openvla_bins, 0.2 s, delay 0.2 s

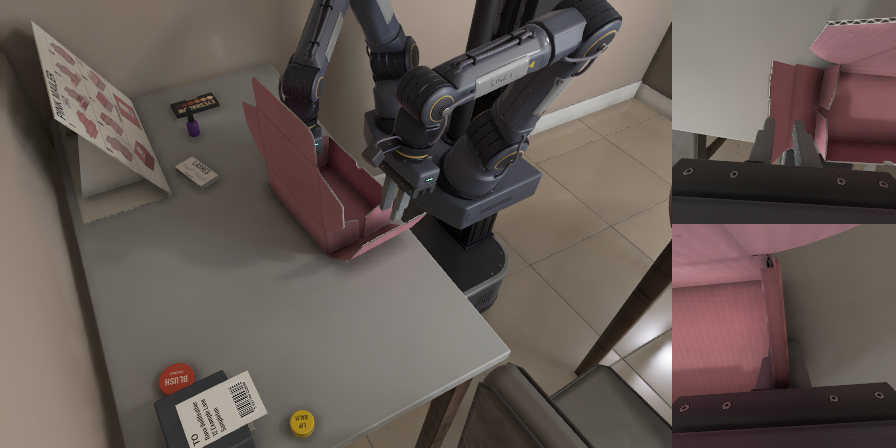R -85 -129 1172, -7 70 71, -56 -62 56, 9. L 99 -28 886, -15 72 67, -56 -63 55, 20. Base. Camera 800, 1 -67 -74

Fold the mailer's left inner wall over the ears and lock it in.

128 128 128 128 128 128 0 131 131 126 128 128 128 47 128 128 128
